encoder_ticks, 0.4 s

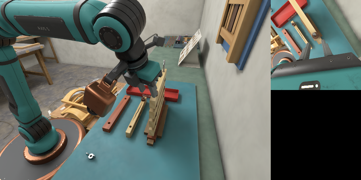R joints 3 9 83 23 80 105, 787 46 1034, 15 38 -91, 94 -35 0, 38. Camera 889 -302 1270, -33 78 -54, 93 36 -4
2085,2154,2993,2315,2964,3239,38

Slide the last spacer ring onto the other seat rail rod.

2061,2076,3114,2315,2916,3245,38
